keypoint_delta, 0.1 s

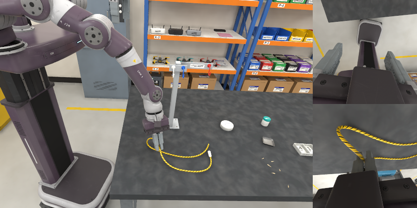R 41 568 520, 17 94 -29, 94 -7 32, 7. L -135 145 816, 0 100 0, -26 0 -97, 94. Base. Camera 626, 3 57 82, 100 -5 0

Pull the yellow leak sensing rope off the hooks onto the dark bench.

R485524490507498498494499493 L500500500 B500500500
